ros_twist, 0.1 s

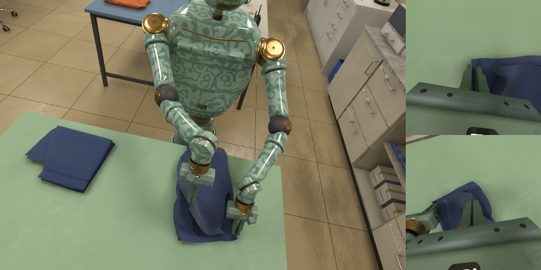R 630 42 979, 40 -2 -91, 1 -100 2, 2. L 646 236 822, 41 2 -91, 0 -100 -2, 9. Base. Camera 1045 30 1756, -68 1 -74, -14 98 14

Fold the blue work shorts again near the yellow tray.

right_twist: {linear: {x: -0.003, y: 0.001, z: -0.004}, angular: {x: -0.01, y: -0.04, z: 0.00}}
right_gripper: {position: 0.001}
left_twist: {linear: {x: -0.003, y: 0.031, z: 0.000}, angular: {x: 0.00, y: 0.00, z: 0.00}}
left_gripper: {position: 0.005}
cmd_vel: {linear: {x: 0.000, y: 0.000}, angular: {z: 0.00}}
